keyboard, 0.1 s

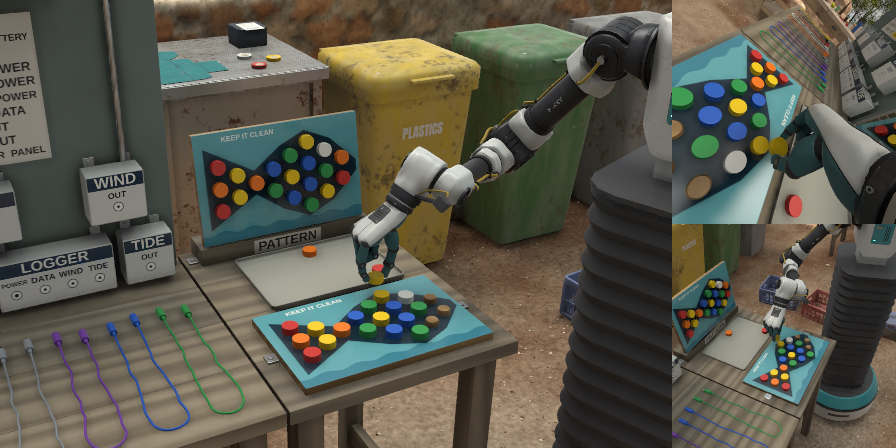R 80 788 1406, -1 100 0, -89 -1 -45, 14, tips 16 25 124, 15 65 125, 6 44 65, -10 41 58, -21 41 52. Base. Camera 850, 0 44 90, 100 -1 0

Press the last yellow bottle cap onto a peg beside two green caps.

> d15 s16 x14 thumb 0 -2 1 index 0 2 1 middle 0 1 -1 ring -1 1 1
